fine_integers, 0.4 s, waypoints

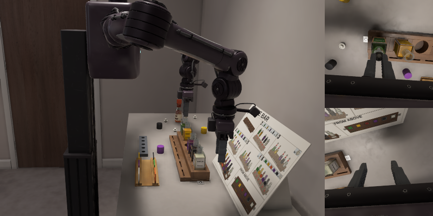R 387 -378 1057, 0 0 -100, -15 -99 0, 50. L 368 175 1019, 0 1 -100, 0 -100 -1, 11. Base. Camera 137 -1172 1432, 8 96 -27, 100 -8 3
38712,-37757,105708,31313,-2339,-46,5032,36768,17535,101912,-31358,1,2,1122,0,0,0

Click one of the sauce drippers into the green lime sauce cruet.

38554,-37755,105752,31319,-2322,-49,5032,36600,17565,99956,-31368,11,-36,35,15,8,4
